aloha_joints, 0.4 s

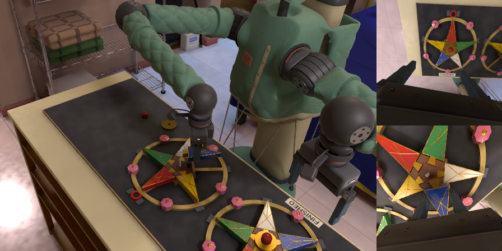R joints 104 0 -95 96 -77 83 -56, 601 300 82, 0 0 -100, -49 -87 0, 47. L joints 151 86 -123 101 -81 116 -164, 566 699 277, 0 0 -100, 0 -100 0, 110. Torso joints 468. Camera 1062 968 842, -42 -66 -63, -87 49 6
[2.635, 1.505, -2.148, 1.769, -1.413, 2.030, -2.861, 1.00, 1.814, 0.000, -1.661, 1.673, -1.342, 1.456, -0.983, 0.43, 0.468]

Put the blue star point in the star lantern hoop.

[2.636, 1.504, -2.148, 1.770, -1.413, 2.030, -2.860, 1.00, 1.792, -0.038, -1.673, 1.658, -1.367, 1.442, -1.024, 0.37, 0.468]
